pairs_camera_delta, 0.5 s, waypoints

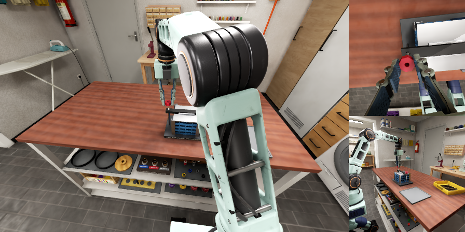R -31 -74 613, -1 77 64, 100 -3 5, 29. Base. Head 6 40. Camera 521, 0 -77 -64

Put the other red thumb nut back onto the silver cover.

position x=+2 y=-2 z=+4 rotation rx=+0.0 ry=-2.7 rz=-2.3 grip=-8 | base forward=+0 left=+0 turn_left=+0.0 | head pan=-0.1 tilt=+0.0
